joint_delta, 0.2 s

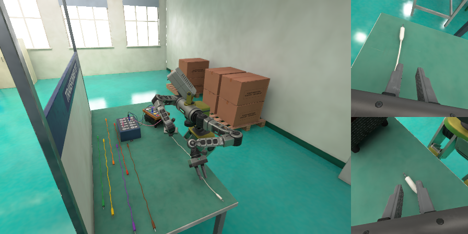R joints 112 -24 -112 81 138 -105 27, 234 45 49, -30 -64 -71, -91 42 0, 24. L joints 89 108 -93 127 45 -102 -71, 254 583 59, -1 72 -70, 100 4 3, 24. Torso joints 270. Base. Camera 734 1214 858, -37 -81 -46, -91 41 2

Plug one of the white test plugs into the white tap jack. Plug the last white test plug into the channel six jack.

L482541459478404555477500
